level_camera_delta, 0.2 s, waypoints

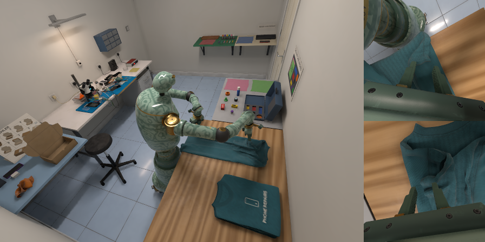R 382 1015 860, 18 98 -7, -37 0 -93, 34. L -19 1016 1032, -14 99 5, 87 10 48, 37. Base. Camera 1884, -9 67 74, 99 14 0

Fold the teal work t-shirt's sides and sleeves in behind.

R502513499500500499500 L500512502497524501500 B500500500
